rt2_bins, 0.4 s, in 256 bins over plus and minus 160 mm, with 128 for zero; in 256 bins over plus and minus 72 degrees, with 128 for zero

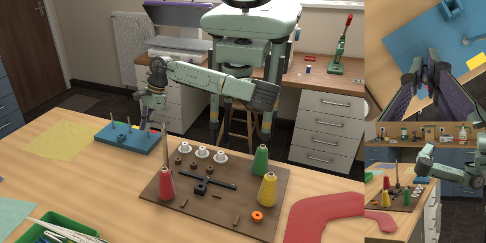R 609 -242 973, 28 -20 -94, -53 -85 2, 5. Base. Camera 1388 294 1576, -76 -37 -53, -42 91 -3

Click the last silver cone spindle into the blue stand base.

0 128 129 118 128 128 128 255 128 128 128
